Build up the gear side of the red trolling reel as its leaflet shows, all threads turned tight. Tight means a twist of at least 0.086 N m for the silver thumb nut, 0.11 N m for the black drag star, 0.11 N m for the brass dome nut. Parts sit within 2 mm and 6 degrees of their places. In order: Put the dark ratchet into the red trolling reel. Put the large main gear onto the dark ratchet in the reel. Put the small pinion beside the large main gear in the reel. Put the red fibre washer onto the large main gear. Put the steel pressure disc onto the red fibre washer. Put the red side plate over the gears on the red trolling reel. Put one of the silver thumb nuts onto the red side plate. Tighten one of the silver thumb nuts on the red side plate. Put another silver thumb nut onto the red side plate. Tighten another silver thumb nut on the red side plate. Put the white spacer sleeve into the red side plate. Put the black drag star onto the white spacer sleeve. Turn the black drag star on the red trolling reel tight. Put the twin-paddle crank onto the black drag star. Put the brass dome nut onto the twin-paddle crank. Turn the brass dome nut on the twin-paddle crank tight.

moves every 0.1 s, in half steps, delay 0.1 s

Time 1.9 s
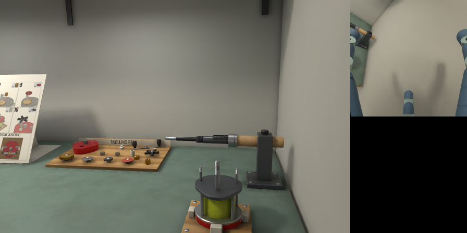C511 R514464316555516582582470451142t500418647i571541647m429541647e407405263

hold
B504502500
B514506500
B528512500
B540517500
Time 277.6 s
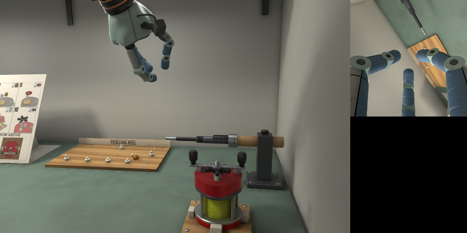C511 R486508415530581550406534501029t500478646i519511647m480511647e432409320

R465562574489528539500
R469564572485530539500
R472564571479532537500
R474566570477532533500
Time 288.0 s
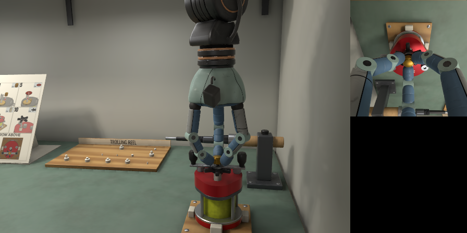C511 R517541368500600499426500567014t500484646i513507646m487507646e460423332

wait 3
Rt500505498i494497497m505497498
R499500502t500502499i498499499m502499499
Rt500499500i501500500m499500500
R499498502t500498500i501501500m498501500
R500496500i501501500m499501500
hold
R500498500
hold
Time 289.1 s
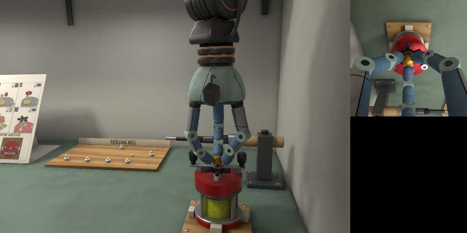C511 R516540368500600499426500567017t500482646i514508647m486508646e459422332

hold
R500494500
R500488500500492500500
R500490500500462500500t500501500i501501500m499501500
R500496500500430500500
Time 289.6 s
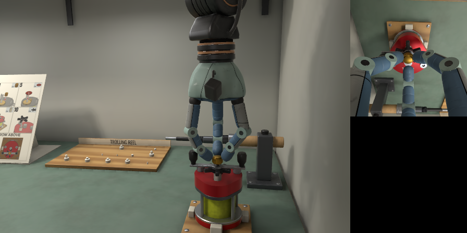C511 R516539368500600500418500557017t500483646i515508647m486508646e459422331

R500500500500414500500t500500501
R500500500498410499500t500499500
R500500500498410499500t500499500
R500500500500416500500
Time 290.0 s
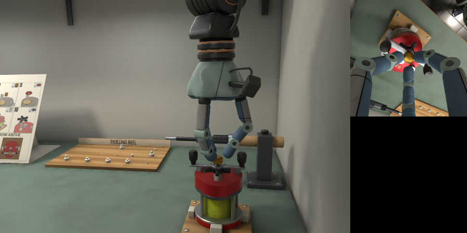C511 R516539368500600499400500494019t500482646i515509647m485509646e459422331

R500500500500448500500
hold
R500500500500498500500
hold
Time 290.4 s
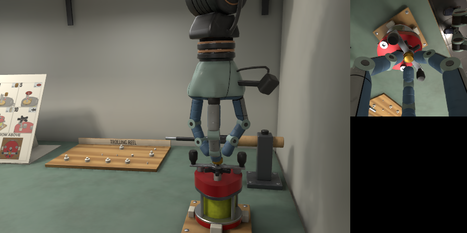C511 R516539368500600500404500471019t500482646i515509647m485509646e459422331

Rt500505500i496498500m504498500
hold
R500502500t500505500i496498500m504498500
Rt500505500i495498500m504497500
R500502500500502500500t500505500i495498500m504497500
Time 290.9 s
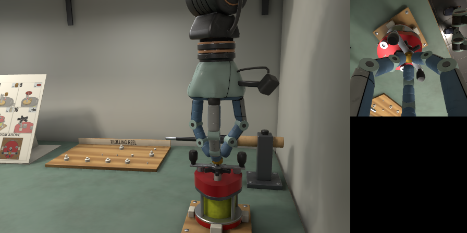C511 R516539368500600500404500472009t500488647i511507647m489506647e459422331

R500500500500512500500t500499500i499500500m504497500
R500504500500526500500m505497500
R500508500500558500500t500506497i493496496m506497496
R500506500500590500500t500508497i491495495m506497496
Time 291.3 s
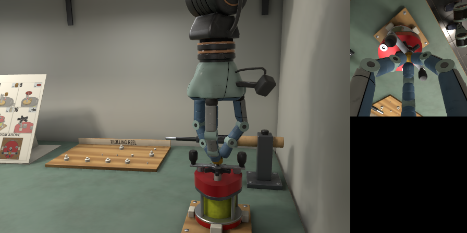C511 R516539368500600500400500495006t500488646i511506647m492505647e459422331

R501508498502604501500
R501508498502608501500m506496496
R498508499501608503500i492495496
R498508499501606503500i492495496
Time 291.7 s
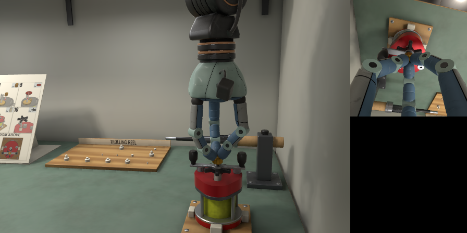C511 R517539368500600500426500567003t500491646i510506646m492505646e459422331

R498508499499608502500
R498510499500606500500i491495495m508495495
R498508499502606501500i492495496m507496496
R498508499501606503500
